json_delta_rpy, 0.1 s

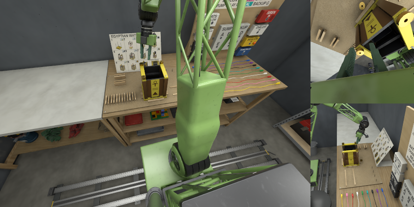R 652 80 221, -23 17 -96, -58 -81 0, 39. Camera 11 177 599, 57 -15 -81, -25 -97 0

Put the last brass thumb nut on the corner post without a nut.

{"arm": {"position": {"x": 2.9, "y": -6.2, "z": -9.5}, "rotation": {"roll": 1.5, "pitch": 2.4, "yaw": 5.0}}}
